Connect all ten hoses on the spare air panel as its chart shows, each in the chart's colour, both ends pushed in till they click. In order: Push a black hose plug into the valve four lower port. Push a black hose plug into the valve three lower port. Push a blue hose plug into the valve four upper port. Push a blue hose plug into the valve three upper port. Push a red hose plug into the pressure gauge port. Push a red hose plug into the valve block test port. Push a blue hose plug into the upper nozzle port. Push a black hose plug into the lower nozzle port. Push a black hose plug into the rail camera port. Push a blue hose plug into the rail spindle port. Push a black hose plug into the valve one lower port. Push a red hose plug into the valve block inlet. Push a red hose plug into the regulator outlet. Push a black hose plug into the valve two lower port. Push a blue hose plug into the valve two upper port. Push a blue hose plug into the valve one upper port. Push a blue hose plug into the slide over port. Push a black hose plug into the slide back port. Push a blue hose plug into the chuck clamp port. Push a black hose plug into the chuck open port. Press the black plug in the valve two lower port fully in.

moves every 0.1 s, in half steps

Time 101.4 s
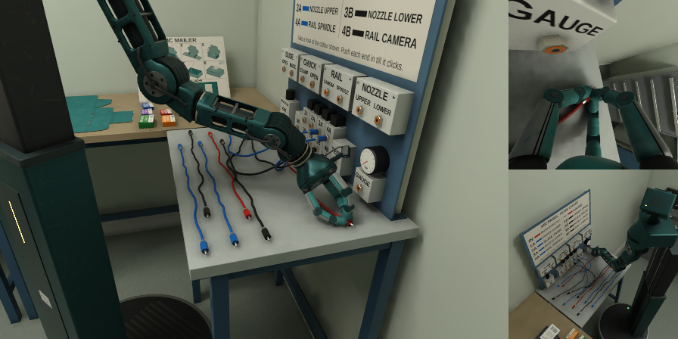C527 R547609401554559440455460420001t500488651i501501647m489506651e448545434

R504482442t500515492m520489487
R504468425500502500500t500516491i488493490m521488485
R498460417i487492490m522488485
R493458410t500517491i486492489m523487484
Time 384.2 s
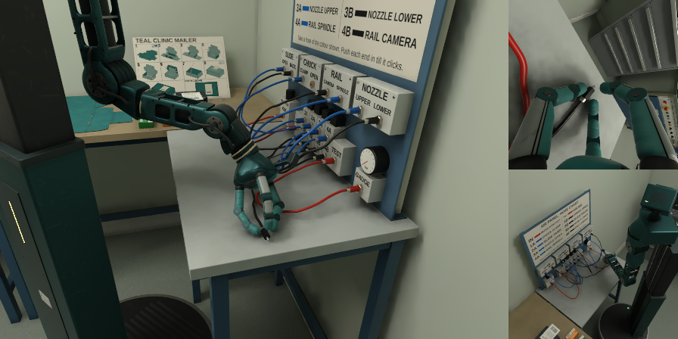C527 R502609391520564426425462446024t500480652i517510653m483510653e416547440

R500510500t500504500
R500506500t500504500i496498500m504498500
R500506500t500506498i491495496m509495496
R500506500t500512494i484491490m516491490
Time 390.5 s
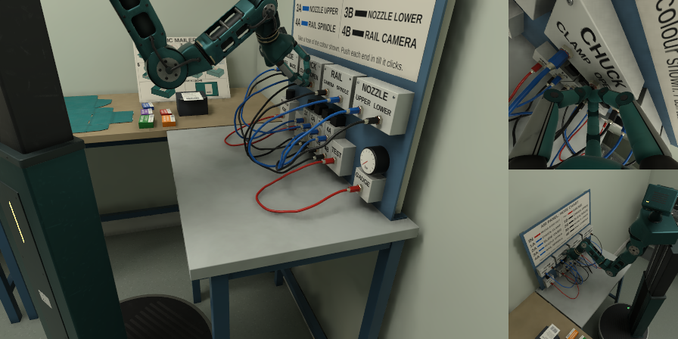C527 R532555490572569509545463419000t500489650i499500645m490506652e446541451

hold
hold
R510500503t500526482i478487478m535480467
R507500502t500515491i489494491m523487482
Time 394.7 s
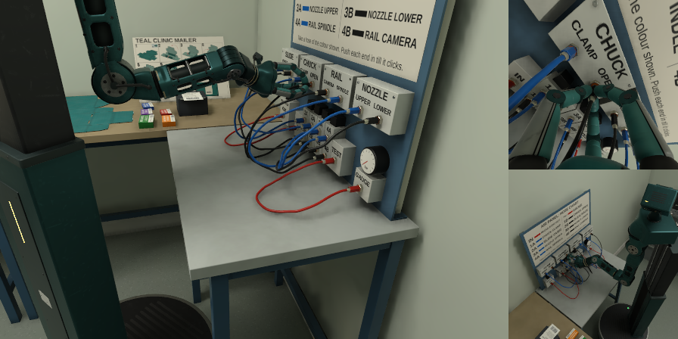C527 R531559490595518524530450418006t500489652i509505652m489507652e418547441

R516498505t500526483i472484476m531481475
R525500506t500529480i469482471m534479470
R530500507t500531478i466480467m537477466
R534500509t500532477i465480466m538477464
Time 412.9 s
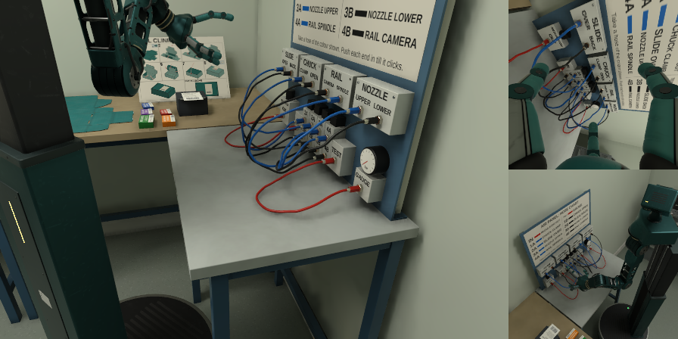C527 R471536514594533503526431433148t500418653i572542652m428541652e417547449

Rt500498499
hold
Rt500501500
hold
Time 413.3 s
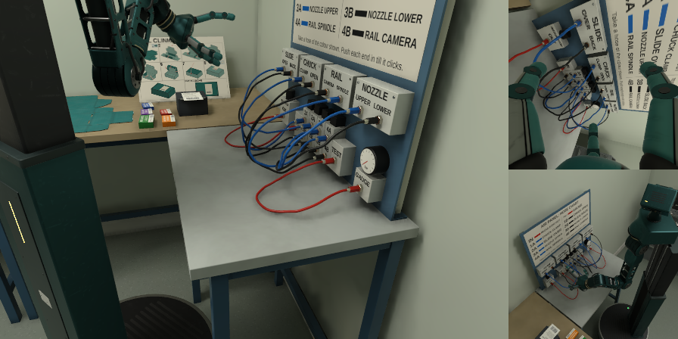C527 R472537514594533502526431433148t500416652i573542652m427542652e417547449

hold
hold
hold
R514504505502496499500t500505500i495497500m505497500
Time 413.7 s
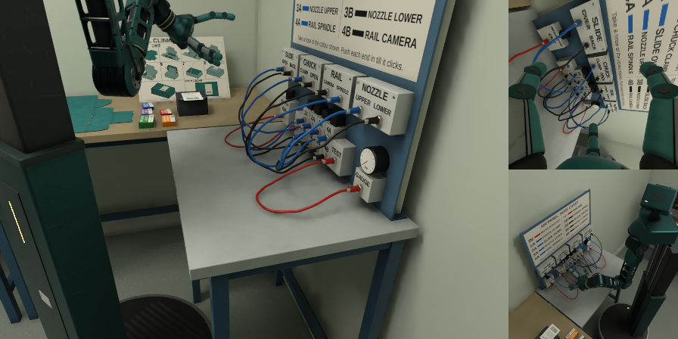C527 R472537514594533502526431433148t500416652i573542652m427542652e417547449

R524508509503494498500t500511500i490494500m510495500
R536512511505492496500t500511500i489494500m510494500
R540514513505492496500t500509500i490494500m510494500
R544516515506492495500t500506500i489494500m510494500
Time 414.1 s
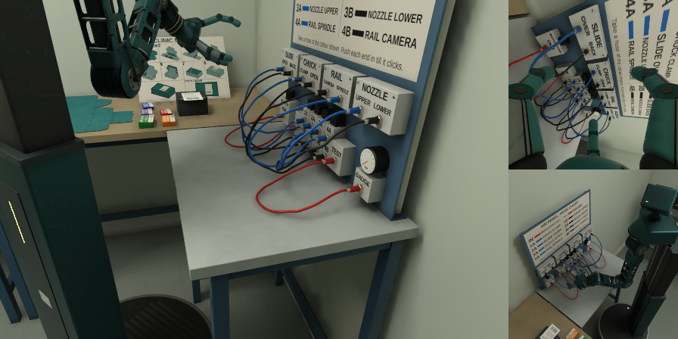C527 R479539516595531508528432432125t500429653i561535652m439535653e417547447

R544518515506490495500t500505500i489494500m510494500
R544518515506490495500t500505500i489494500m510494500
R542518513506492495500t500507500i489494500m510494500
R541520512508492494500t500508500i489494500m510494500
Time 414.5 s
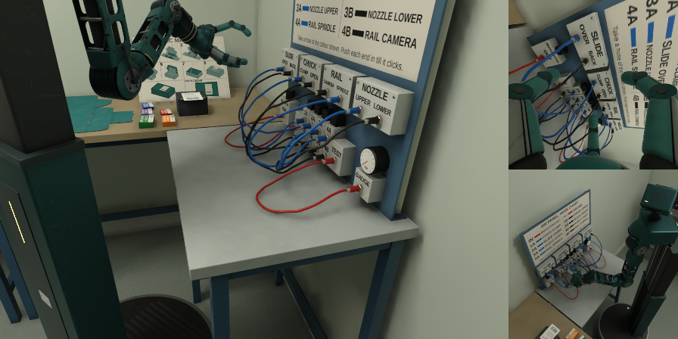C527 R488542519595527515530434431100t500436653i547527652m451528653e417547445

R540520510508492494500t500509500i490494500m510494500
R537520510506494495500t500509500i490494500m510494500
R534518509506494495500t500509500i490494500m510494500
R529516508506496495500t500508500i490494500m511494500
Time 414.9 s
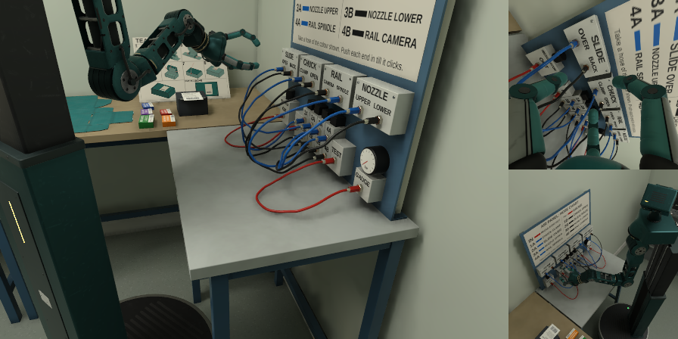C527 R496546522595523520530437429073t500448653i535520652m463521653e417547444

R524514505505496496500t500511500i490494500m511494500
R512508503t500512500i490494500m511494500
Rt500512500i491495500m510494500
R500500500t500513500i495497500m505497500
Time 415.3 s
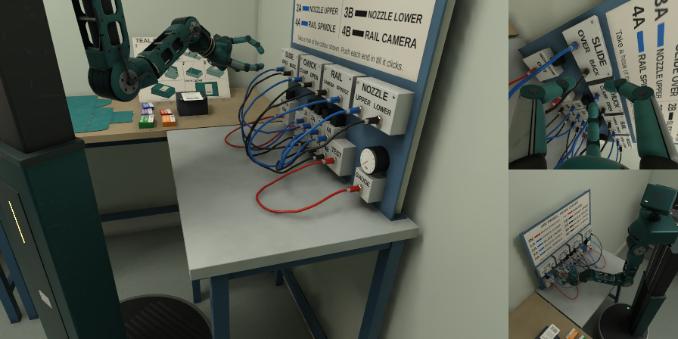C527 R499548523595521522531438428045t500462653i523513653m476514653e417547443

Rt500513500i497498500m504498500
Rt500504499i495497498m506497498
Rt500512495i482490492m518490491
R503500500t500505500i500500501m499500500
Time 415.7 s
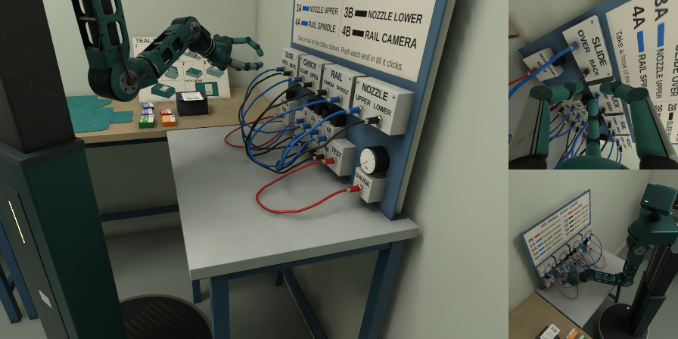C527 R499548523595521522531438428023t500474651i515508650m486508650e418547443

R515508504503500498500t500504499i499499499m502499499
R530516507508498497500t500497502i509505503m491505504
R541524512509498496500t500499501i505503502
R547526512510498497500
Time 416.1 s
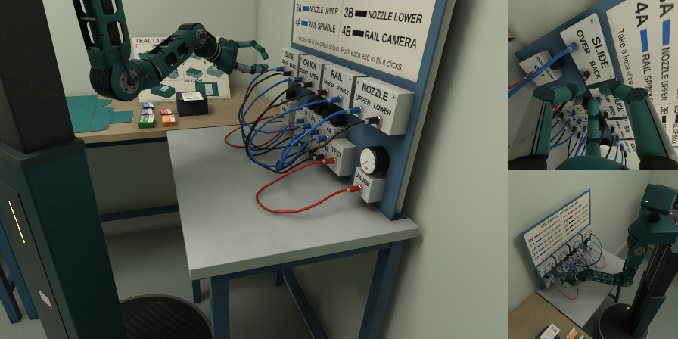C527 R505551524595518524530440426027t500477652i518510652m482510652e419547444

R544526512509498498500
R540526510506498498500
R536522511503498498500
R532518509502500496500
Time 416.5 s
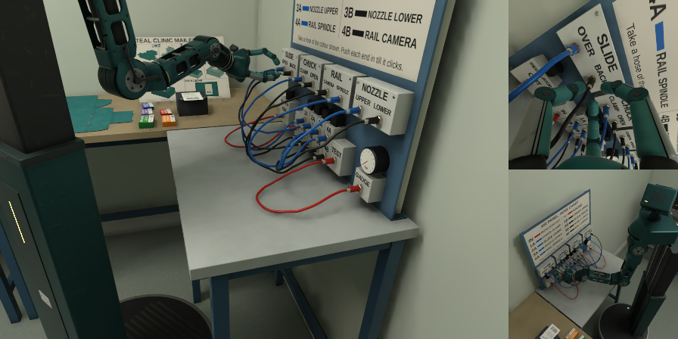C527 R513556526595515526530443423029t500477652i519511653m480511652e422547448

R526512508
R525510506
R522508506
R519506506
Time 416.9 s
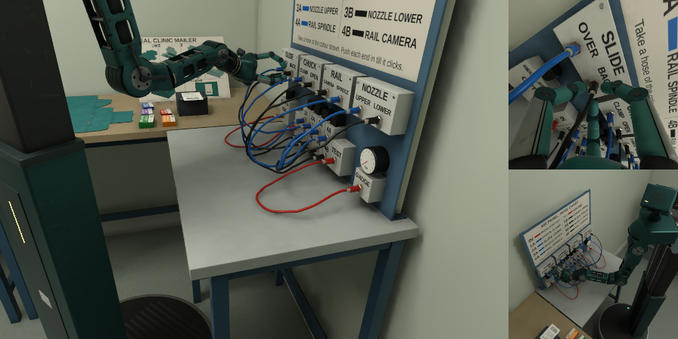C527 R519559528596514526529443423029t500477652i519511653m480511652e425546450

R512502503
hold
hold
Rt500502500i497498500m502499500
Rt500505500i495497500m504498500
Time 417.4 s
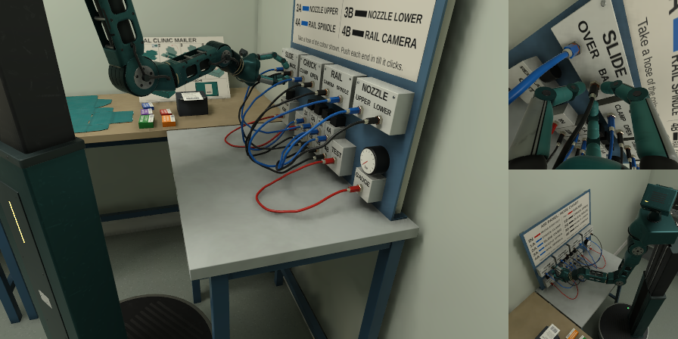C527 R520559528596514526529443423028t500478652i519511653m480511652e426546451

hold
Rt500505500i495497500m504498500
Rt500505500i495497500m504498500
Rt500505500i495497500m504498500
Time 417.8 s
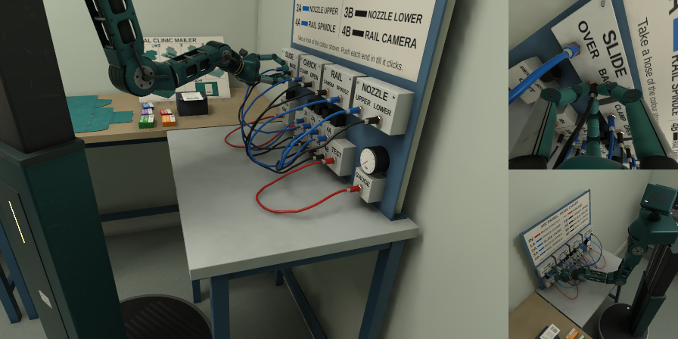C527 R520559528596514526529443423015t500484652i513508653m485509653e426546451

Rt500505500i499499499m504497500
Rt500499500i500500499m504497500
Rt500499500m505497500
Rt500502499i498499499m501499499
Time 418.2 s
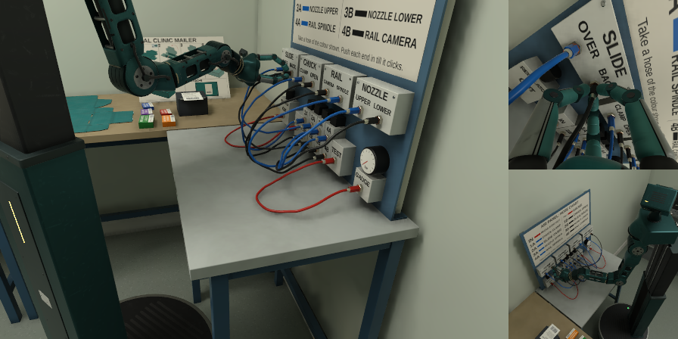C527 R520559528596514526529443423011t500485653i513507653m489506653e426546451

Rt500515493i483490490m515491490
Rt500525486i471483479m527484478
Rt500525485i470483477m528484477
hold
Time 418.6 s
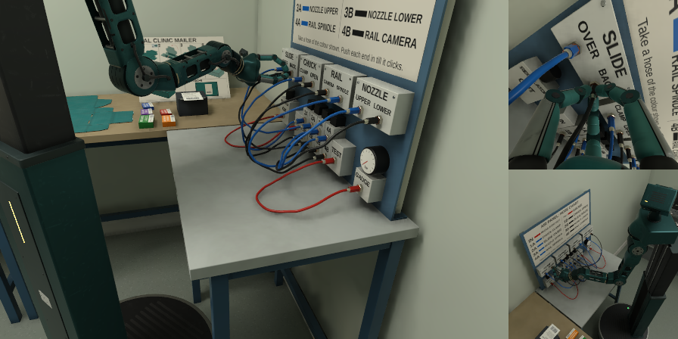C527 R521559528596514526529443423007t500488652i511506652m491505652e426546451

hold
R506500501
R512500503
R519498506t500525484i470483475m529484476
R525500506t500528481i467481471m532482472
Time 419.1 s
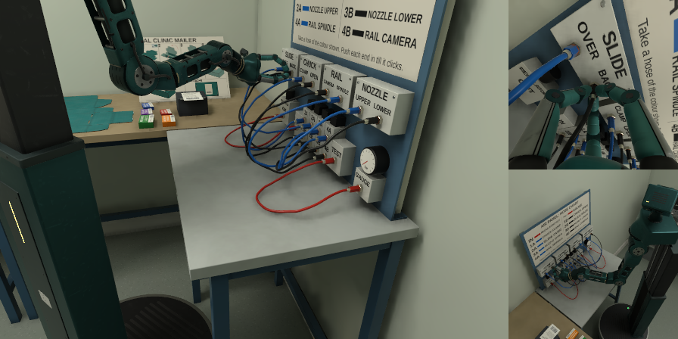C527 R521559529596514526529443423006t500488652i510506651m491505651e427546452

R525500506t500530479i464480467m535480468
Rt500531478i463479466m536479466
Rt500531477i463479465m536479465
hold
R515500504
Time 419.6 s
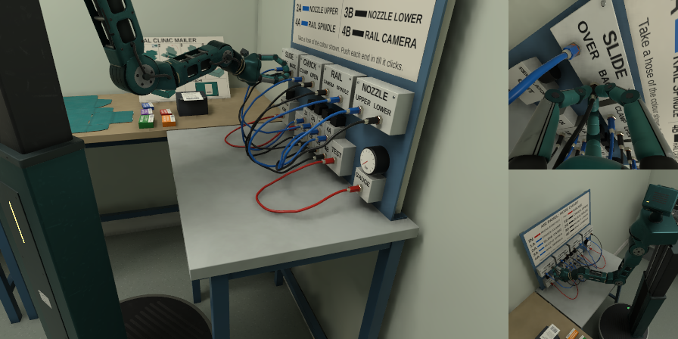C527 R521559529596514526529443423006t500489651i510506651m491505651e427546452

R507500502
R500500500
R496500498
R496500498
